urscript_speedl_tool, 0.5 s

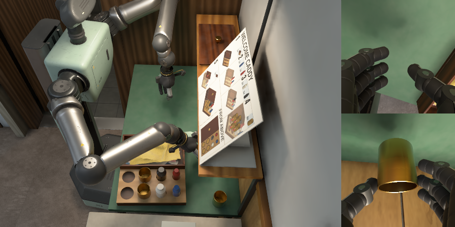R 136 1131 696, 60 78 19, -28 -1 96, 50, tips 0 -35 146, 23 35 147, 0 32 148, -23 35 147. L -20 1092 990, 0 100 0, 31 0 -95, 26, tips 0 22 145, 23 -21 147, 0 -21 147, -23 -21 146. Base. Camera 2065, 0 78 62, 100 0 0

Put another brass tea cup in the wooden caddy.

speedl(in_tool([0.045, 0.017, -0.083, -0.24, 0.00, -0.29]), a=5) # right
rq_move(183) # right
set_thumb([0.000, 0.000, 0.000]) # right
set_index([0.000, 0.000, 0.000]) # right
set_middle([0.000, 0.000, 0.000]) # right
set_ring([0.000, 0.000, 0.000]) # right
speedl(in_tool([0.000, 0.000, 0.000, 0.00, 0.00, 0.00]), a=5) # left
rq_move(202) # left
set_thumb([0.000, 0.000, 0.000]) # left
set_index([0.000, 0.000, 0.000]) # left
set_middle([0.000, 0.000, 0.000]) # left
set_ring([0.000, 0.000, 0.000]) # left
set_base([0.000, 0.000, 0.000])
